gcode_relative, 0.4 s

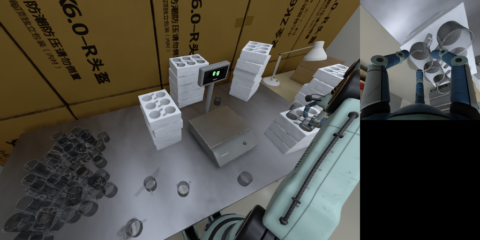R 213 -586 1029, -1 1 -100, 38 -93 -1, 53, tips 0 -34 147, 29 18 146, -30 17 146. Base. Head -22 47. Camera 48 180 1505, 63 -26 -73, -38 -93 0

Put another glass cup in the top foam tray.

G91 G1 X0.2 Y-0.1 Z-3.0 A0.0 B0.0 C0.0 S38.2
M100 (thumb) 0.0 -6.7 1.4
M100 (index) 7.9 4.9 2.8
M100 (middle) -8.6 5.4 3.0
